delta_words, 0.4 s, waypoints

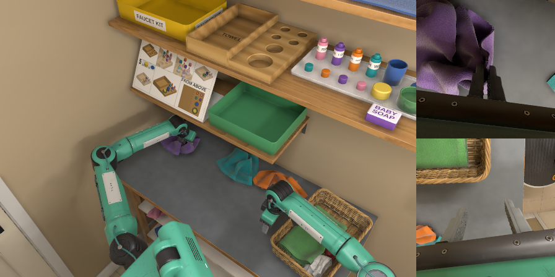R 191 1173 693, -7 100 5, -61 -1 -79, 59. L -137 1288 1248, 21 91 35, 87 -1 -49, 7. Base. Camera 1362, -3 71 70, 100 4 0

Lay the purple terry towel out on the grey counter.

R left 23 up 5 away 10 tipaway 8 tipleft 10 L left 25 up 49 near 135 tipnear 1 ccw 12 tipright 6 close 1 B500500500
